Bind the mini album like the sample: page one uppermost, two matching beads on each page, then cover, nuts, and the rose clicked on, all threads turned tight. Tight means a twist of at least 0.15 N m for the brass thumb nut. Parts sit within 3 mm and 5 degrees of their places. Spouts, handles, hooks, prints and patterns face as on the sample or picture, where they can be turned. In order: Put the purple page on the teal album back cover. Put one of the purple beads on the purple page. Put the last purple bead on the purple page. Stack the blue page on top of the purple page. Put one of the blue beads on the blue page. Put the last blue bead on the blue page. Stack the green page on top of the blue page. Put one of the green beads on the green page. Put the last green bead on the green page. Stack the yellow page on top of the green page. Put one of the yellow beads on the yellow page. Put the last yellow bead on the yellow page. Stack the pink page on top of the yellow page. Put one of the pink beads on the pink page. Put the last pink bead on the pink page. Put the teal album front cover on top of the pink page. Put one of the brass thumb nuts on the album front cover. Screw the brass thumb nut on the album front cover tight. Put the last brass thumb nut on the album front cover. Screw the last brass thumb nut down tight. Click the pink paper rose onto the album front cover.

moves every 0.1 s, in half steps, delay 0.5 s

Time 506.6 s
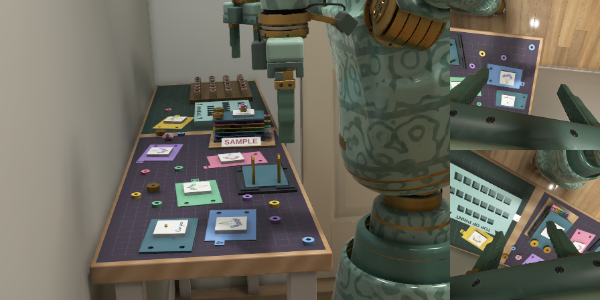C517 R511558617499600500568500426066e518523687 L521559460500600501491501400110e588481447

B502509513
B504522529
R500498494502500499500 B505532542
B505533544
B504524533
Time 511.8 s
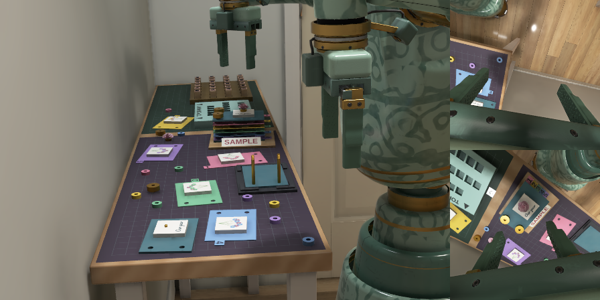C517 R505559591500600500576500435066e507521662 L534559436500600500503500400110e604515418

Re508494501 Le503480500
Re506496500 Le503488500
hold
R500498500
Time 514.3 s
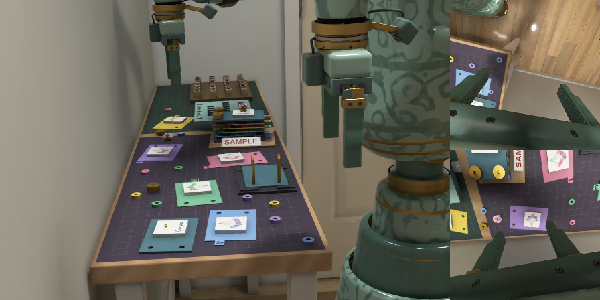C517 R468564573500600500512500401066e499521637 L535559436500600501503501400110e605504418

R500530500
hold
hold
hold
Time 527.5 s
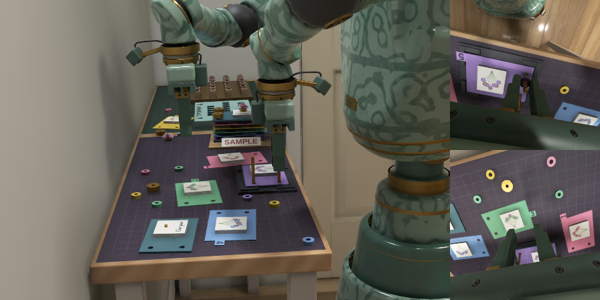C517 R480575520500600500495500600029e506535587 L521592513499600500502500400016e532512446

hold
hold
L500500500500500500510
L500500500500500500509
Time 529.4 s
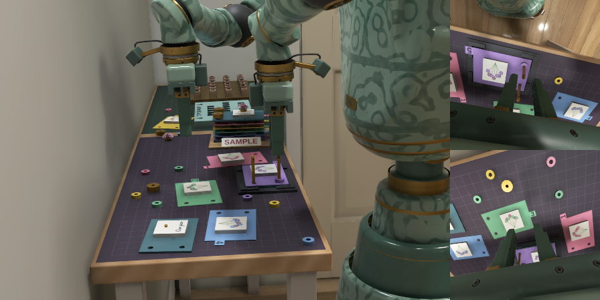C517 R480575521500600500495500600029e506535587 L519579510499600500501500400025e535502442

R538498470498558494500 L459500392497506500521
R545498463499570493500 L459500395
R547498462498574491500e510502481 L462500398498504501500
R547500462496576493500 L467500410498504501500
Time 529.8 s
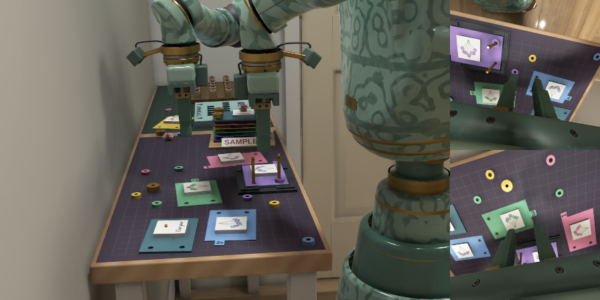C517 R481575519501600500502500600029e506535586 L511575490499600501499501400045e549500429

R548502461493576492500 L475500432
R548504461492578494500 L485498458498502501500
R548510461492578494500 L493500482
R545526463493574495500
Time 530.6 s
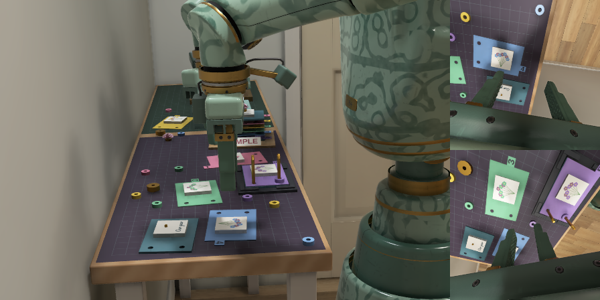C517 R500577504506599488588501548029e509536581 L499575457499600500494500400066e561501423

R500516500
R500502500500502500500
R501498502
hold
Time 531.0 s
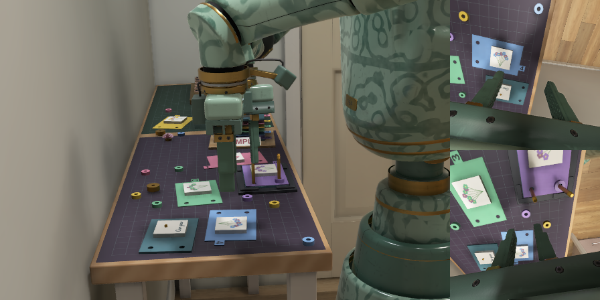C517 R507586499502598482600500508029e515543580 L499575457499600500494500400066e561501423

hold
hold
R501514502
R503528500
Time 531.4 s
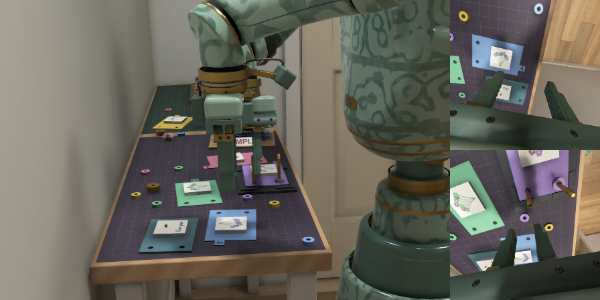C517 R507588499501598482600500504029e515545580 L499575457499600500494500400066e561501423

R503540500
R502542499
R500536500
R500526500
R501514502
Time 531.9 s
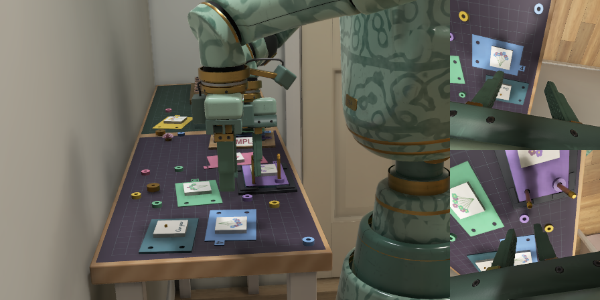C517 R507591499501598482600500504029e516546581 L499575457499600500494500400066e561501423

hold
hold
R500500500501500502484
hold
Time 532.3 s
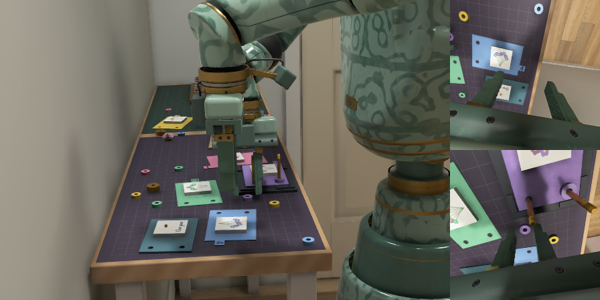C517 R507599498501598482600500504029e518548580 L499575457499600500494500400066e561501423

hold
hold
R501498502500500500494
hold
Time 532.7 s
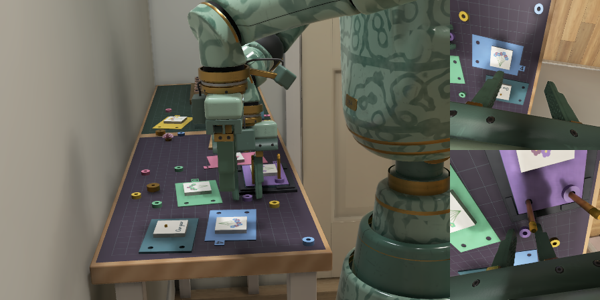C517 R507600499501598482600500504017e519548580 L499575457499600500494500400066e561501423

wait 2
R500478500
R500454500
R501426504
R505412515499502498500
R509418535
R515440553500504500500
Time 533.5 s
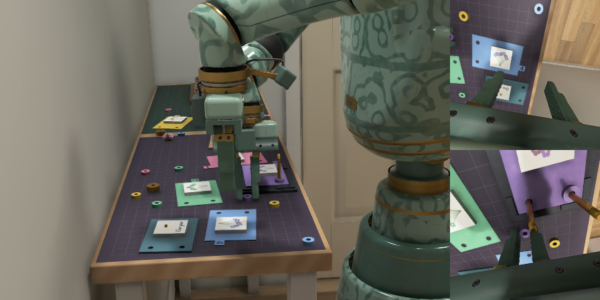C517 R507599499501598482600500504017e518548580 L499575457499600500494500400066e561501423

R516466555
R514488546502502499500
R508498528
hold
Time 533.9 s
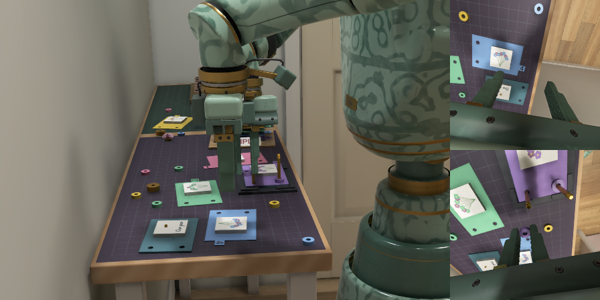C517 R507584501500598481600500503017e513543584 L499575457499600500494500400066e561501423

R501500502
hold
R501502502
R501514502
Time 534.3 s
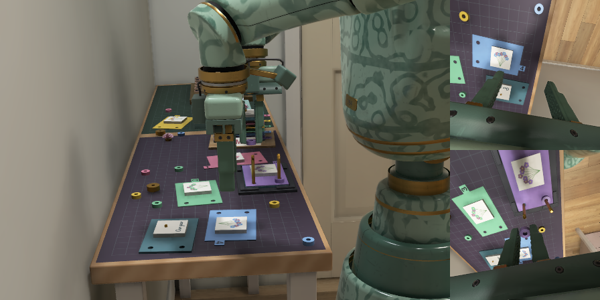C517 R510578511500598481600501502017e509543592 L499575457499600500494500400066e561501423

R500526500
R500526500
R500520500
R501516502
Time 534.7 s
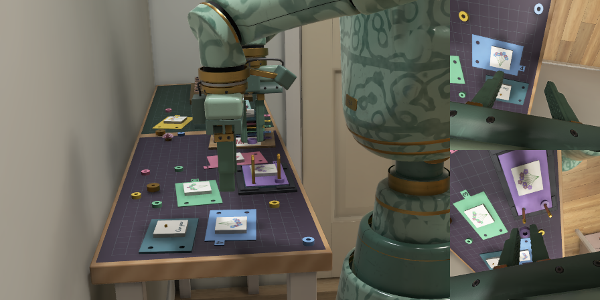C517 R510578511500598482600500502017e509543592 L499575457499600500494500400066e561501423

R501512502
hold
hold
hold
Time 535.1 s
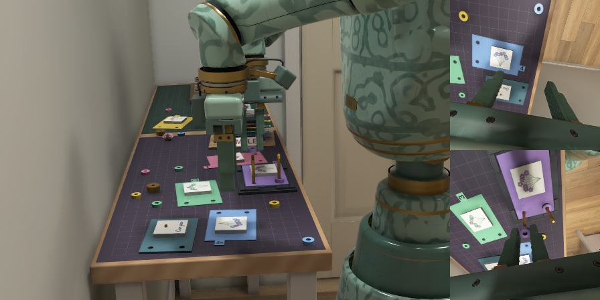C517 R510583511500598482600500502017e511546592 L499575457499600500494500400066e561501423

hold
hold
hold
hold
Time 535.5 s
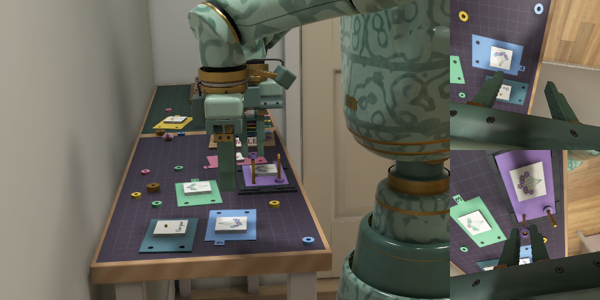C517 R510585511500598482600500502017e511547593 L499575457499600500494500400066e561501423

R502510499
R502522499
R501532502e517522501
R501536502
R501536502
R500534500
R500528500
R500516500
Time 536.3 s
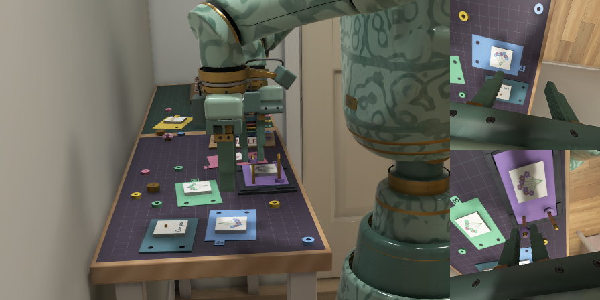C517 R510589511500598482600500502017e513549593 L499575457499600500494500400066e561501423

R501508502
hold
hold
hold
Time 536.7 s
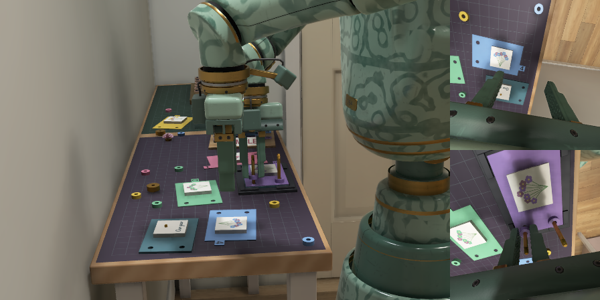C517 R510596511500598482600500502017e516553593 L499575457499600500494500400066e561501423

R500500500500500500510 L502500517
R500500500500500500508 L500500537
L499506557
R501496502 L498518565
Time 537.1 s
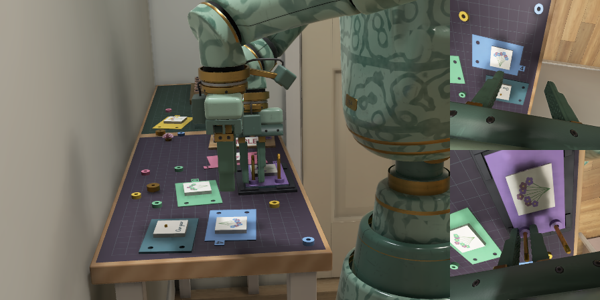C517 R510597511500598481600500502017e516553593 L499575457499600500494500400066e561501423

R501476502 L501540552
R500454500 L502558533
R500436497 L503554516
R500430503 L502538506
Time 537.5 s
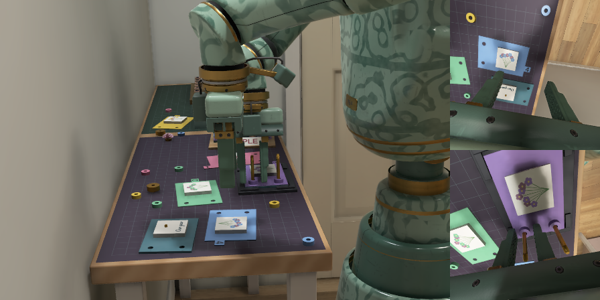C517 R510597511500598481600500502025e516553593 L498575464499600500494500400066e558501424

R488434529503502500500 L501518502
R476448561504502499505
R464466584504502499500e470482569
R459480599506502500500e479490582
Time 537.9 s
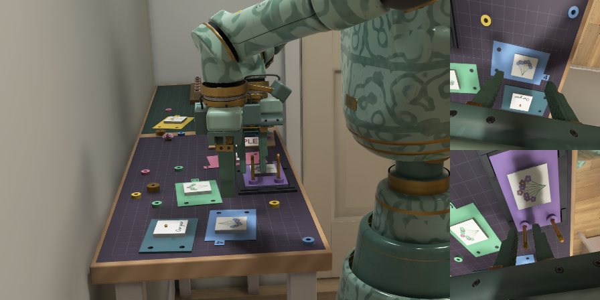C517 R510589511500598481600500502025e513549593 L499585472499600500494500400066e552506428

R457490603507504499500
R457496603507504499500
R457500606507504499500
R456500607507502499500e505492591 L500500500
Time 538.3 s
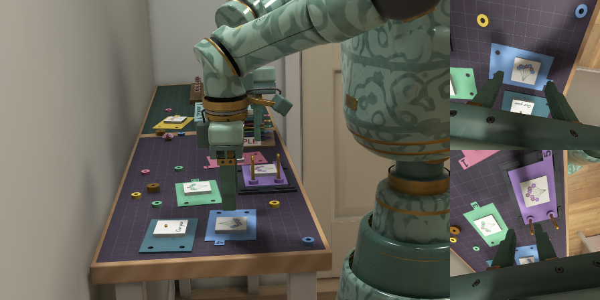C517 R505578522500599483600500500030e506543601 L499588472499600500494500400066e552507428

R457500606507502499500e512494585
R457502606507504499500e515492582
R457500606
R456500605506502500500
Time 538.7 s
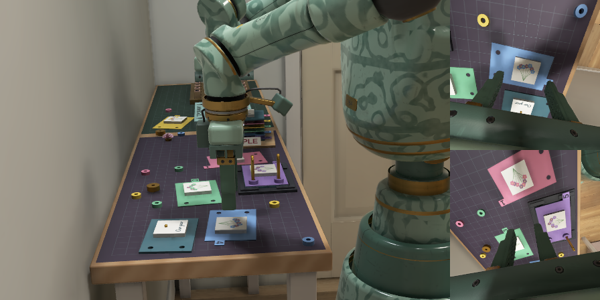C517 R496577543499599487600500498030e504541621 L499588472499600500494500400066e552507428

R457502603507504499500
R457504603507504499500e527490561
R457508603507504499500
R460516601506502500500
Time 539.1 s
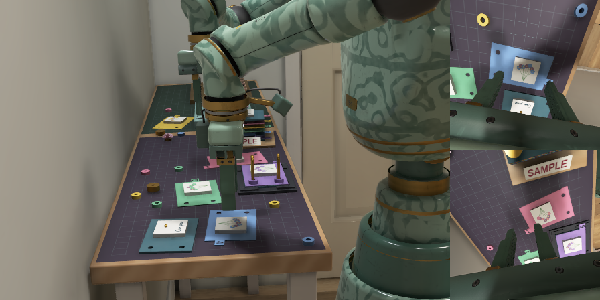C517 R487577565500600491600500496030e507539639 L499588472499600500494500400066e552508428

R461528595506502500500
R464540587506502500500
R475548559
R489546530503502500500
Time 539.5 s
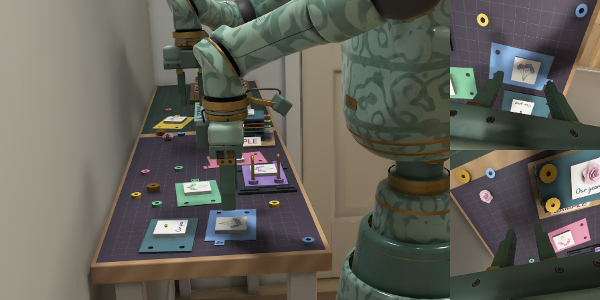C517 R477578587500600495600500493030e513537652 L498588472499600500494500400066e552508428

R498528510
hold
hold
hold
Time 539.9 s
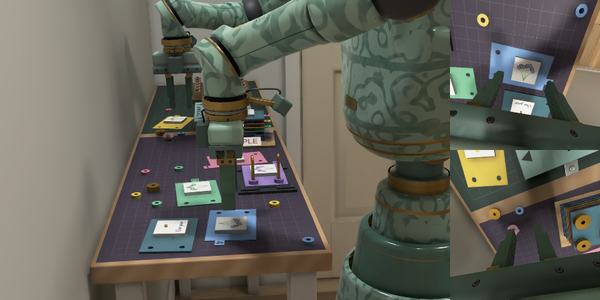C517 R470586604501600498600499492030e519538659 L498588472499600500494500400066e552508428

hold
L502514499
L502528499
L501538502
L501542502
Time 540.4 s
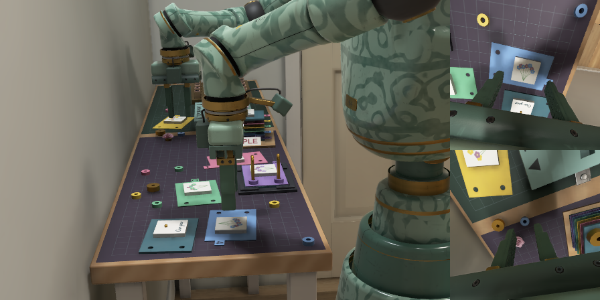C517 R469589606500600499600500491030e520539659 L498588472499600500494500400066e552507428

L500536500
L502526499
L503514500500500500500
hold
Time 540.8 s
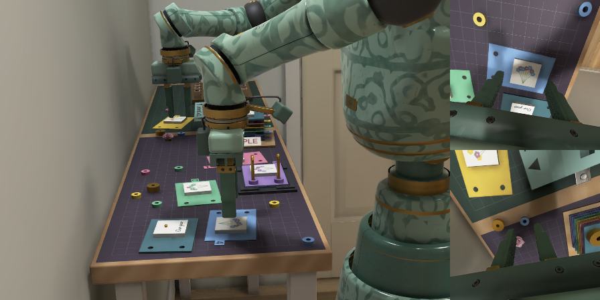C517 R469589606500600499600500491030e520539659 L499593472499600500494500400066e551510429

L500498500
L500498500500500500478
hold
hold
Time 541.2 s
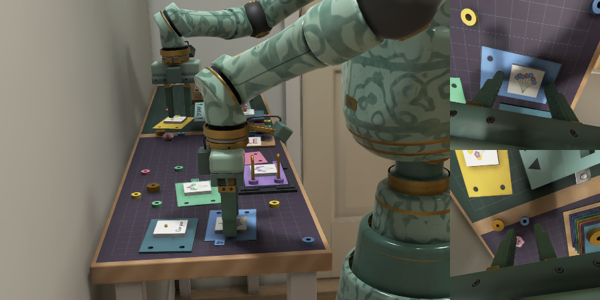C517 R469589606500600499600500491030e520539659 L499599472499600500494500400066e550513430

hold
L500500500500500500496
L500500500500500500505
hold
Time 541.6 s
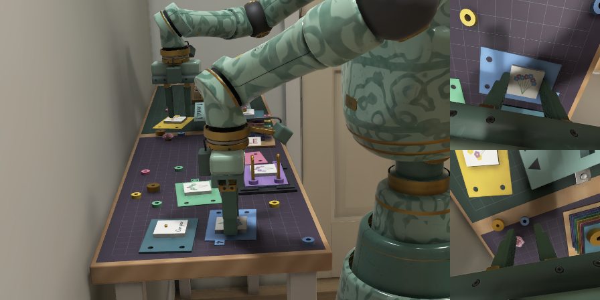C517 R469589606500600499600500491030e520539659 L498599472499600500494500400048e550513430

hold
L501476502500510500500
L502454506500522500500
L507434518500542500500
L511432531500562500500e497464497
L516442539500576500500
L518458545500580500500
L519470550500580500500
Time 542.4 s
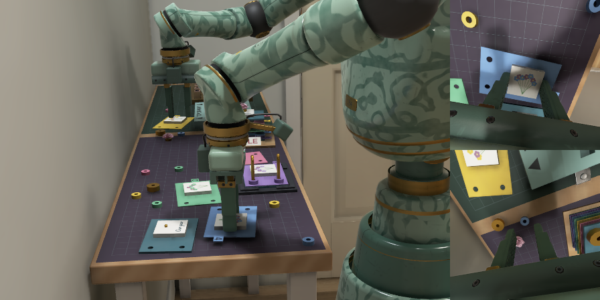C517 R469589606500600499600500491030e520539659 L499594473499600500486500401048e551511429

L519480550499578498500
L519486550499578498500
L521490548500578500500
L521494548502578499500
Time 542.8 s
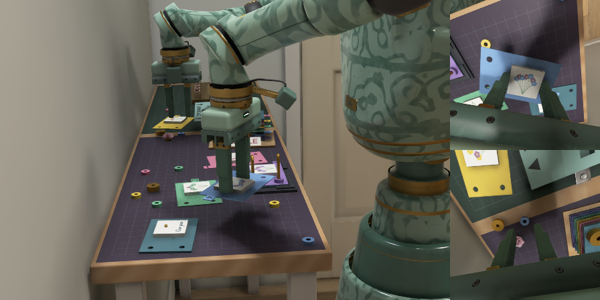C517 R469589606500600499600500491030e519539659 L502583480499600500439499421048e550506429

L521496548502578499500
L519496550500580500500
L519498550500580500500
L521500548500578500500
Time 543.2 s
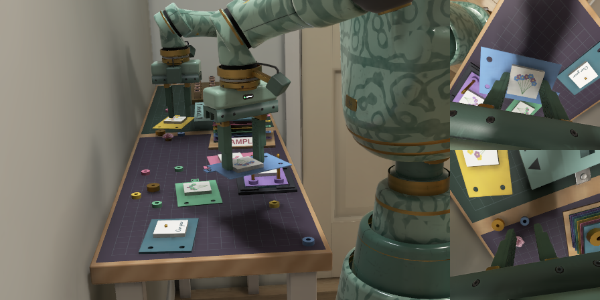C517 R469589606500600499600500491030e519539659 L506579490499600499406499467048e545506432

L521500548501578502500
L521498548503578500500
L521500548500578500500
L521500548500578500500
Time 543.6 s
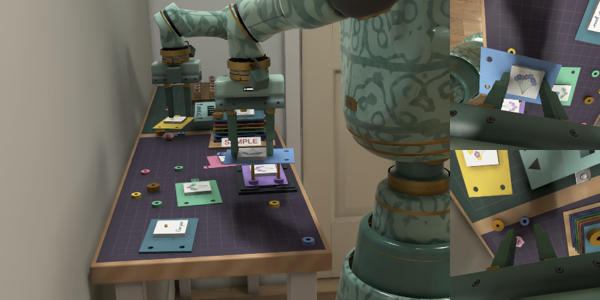C517 R469589606500600499600500491030e519539659 L510579501499600499403500524048e540508436

L519498550500578500500
L518498548500576500500
L518500542500570500500
L515500532502556499500
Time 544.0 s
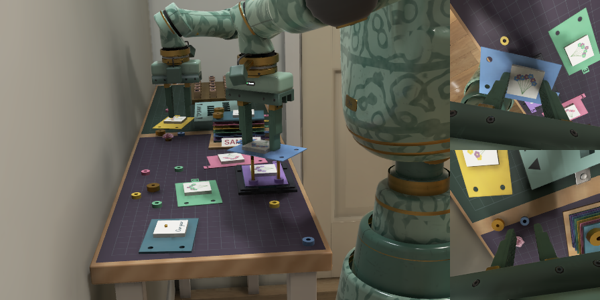C517 R469589606500600499600500491030e519539659 L514579511499600499432500573048e535510442

L510500523502538499500
L505500512500518500500
L503500503500506500500
hold
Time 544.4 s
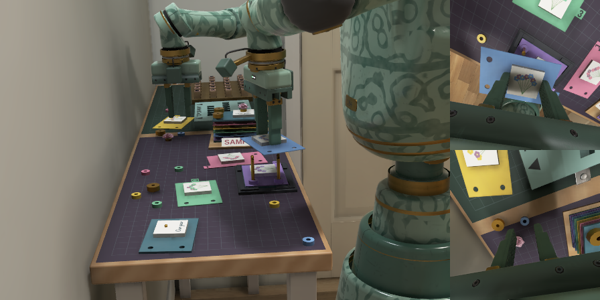C517 R469589606500600499600500491030e519539659 L518579520499600499480501598048e529513450

hold
L491502508
L480506517
L479510518
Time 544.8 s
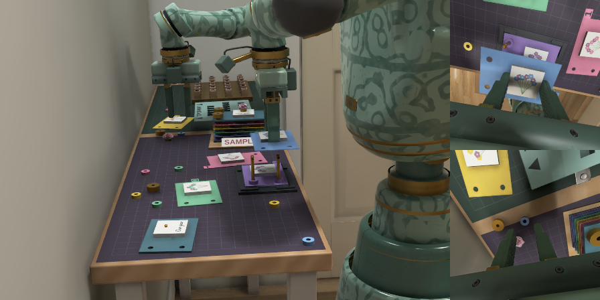C517 R469589606500600499600500491030e519539659 L519579524499600499498501600048e527514452

L482514516
L489514509
L497512503
L500510500
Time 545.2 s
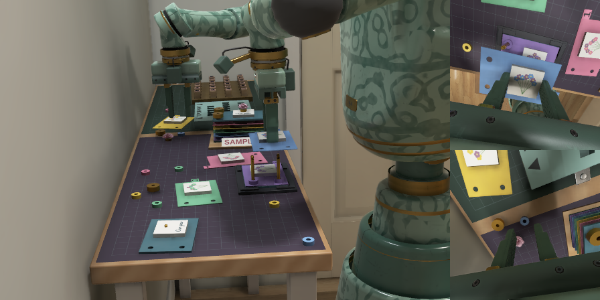C517 R469589606500600499600500491030e520539659 L517580525500600499498501600048e526515454

L502510499
hold
hold
hold
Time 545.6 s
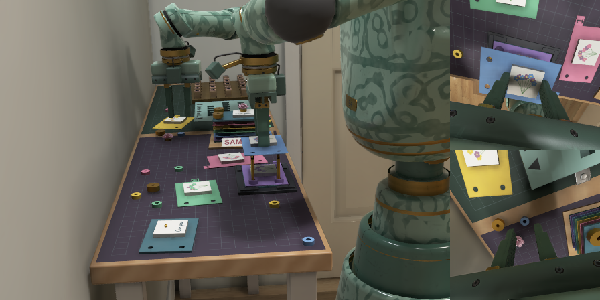C517 R469589606500600499600500491030e519539659 L515583527500600499498501600048e525517456

R500512500 L500514500
R500528500e511520491 L500530500
R500540500 L501540502
R502542499 L502540499
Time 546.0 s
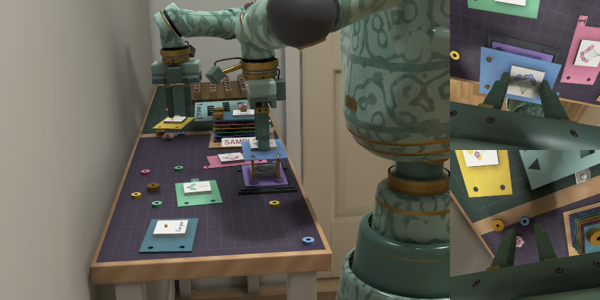C517 R469589606500600499600500491030e519539659 L515584527500600499498501600048e526518456

R501538502 L503534500
R500526500 L500522500
R501514502 L500510500
hold
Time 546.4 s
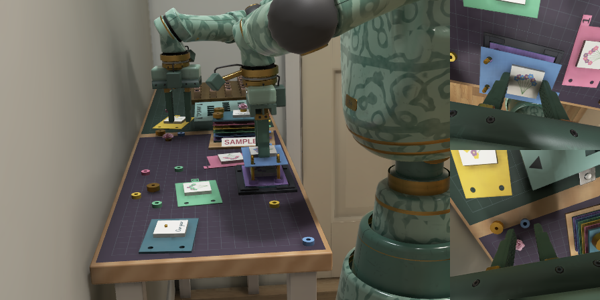C517 R469594606500600499600499491030e521543657 L514589527500600499498501600048e527521457

hold
R502498499500500500483 L502502499500500500500
hold
hold
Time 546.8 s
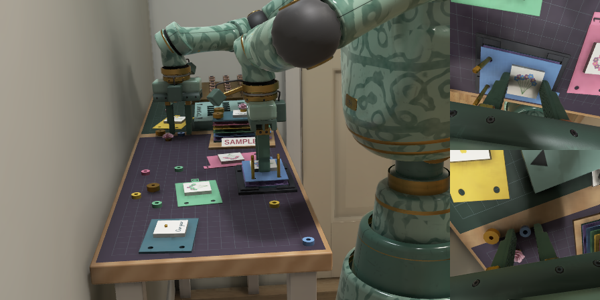C517 R469600606500600499600499491030e522545656 L514594527499600499498501600048e528525457

hold
hold
R500498500500500500496
hold
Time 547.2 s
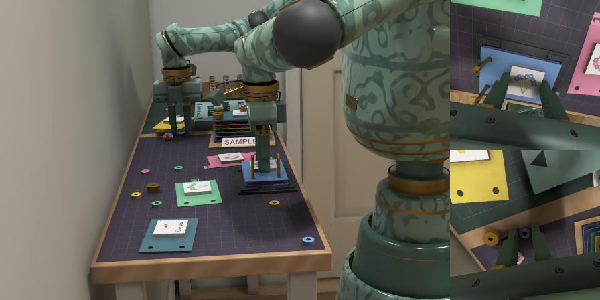C517 R470600606500600499600500491016e522545656 L514594527499600499498501600048e528525457

hold
R500500500
R500496500 L502502499500500500511
R500476497
R502450493
R510426478
R517416459 L502498499
R527424437500500500500 L500476500
R535440419 L500452500
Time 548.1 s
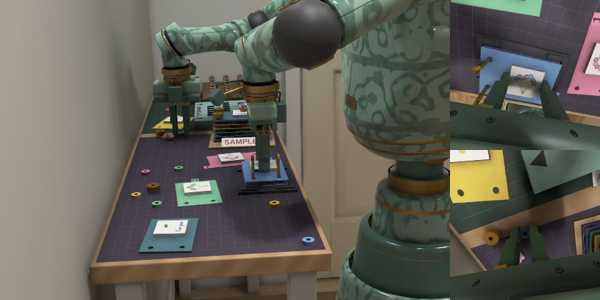C517 R469598605500600499600500491016e522544657 L514594527499600499498501600048e528525457

R539460405 L500436497
R541476401499502498500e460498439 L502434487500500500470
R543486397e464504431 L508452454
R543492397e467504425 L514474416
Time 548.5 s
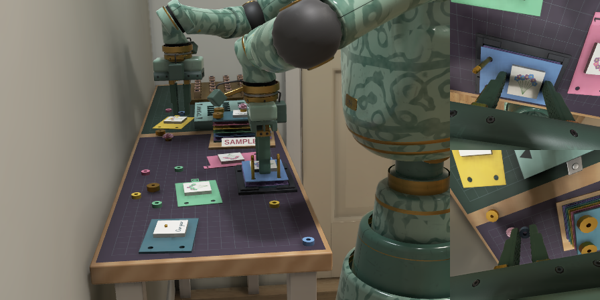C517 R473583598500600499600500491016e516538656 L515593527499600499498501600059e527524457

R544496395500502500500e470502420 L520488395
R546498397e475502416 L521494389
R543498400e479500415 L521498389
R543500400e484500411 L521498389
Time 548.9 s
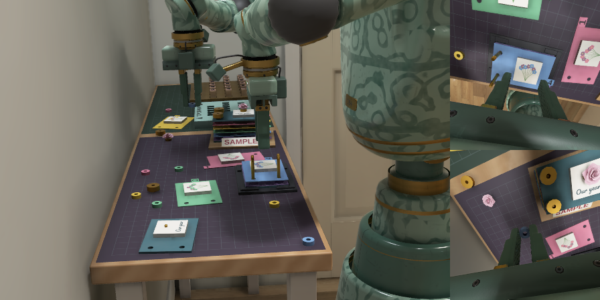C517 R481577577500600499600500490016e508536644 L515581523498600499498501600029e528515452

R543498397e490500406 L521500389
R543498397498502501500e497498405 L521502389
R543498400e504496404 L521506389
R543500400e511498403 L521510389
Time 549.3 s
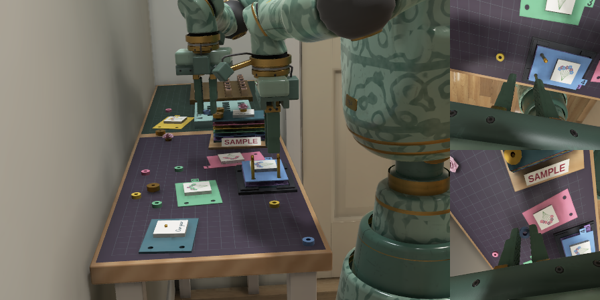C517 R490576556500600500599500489016e502536627 L519579501499600500498500600029e545513433

R543500400e518498402 L520518395
R541500404499502498500e524496405 L518528402
R534498423e522496425 L513536430
R522498446e519498449 L508536461
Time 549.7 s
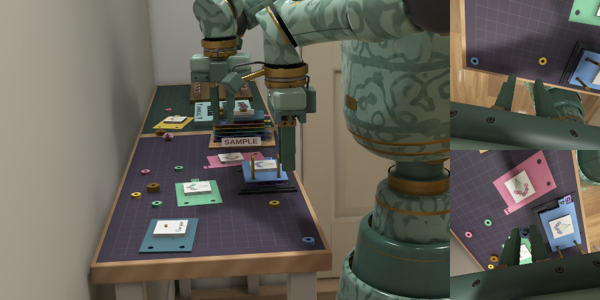C517 R499576534500600500599500489016e501535606 L523580477499600500498500600029e567510421

R510498472498500501500 L504524486
hold
hold
hold
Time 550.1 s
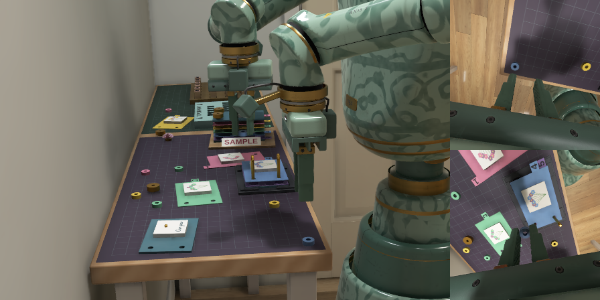C517 R508576515500600500599500488016e505534587 L526586458499600500498500600029e583509417

hold
R501512502
R504524502
R504530502
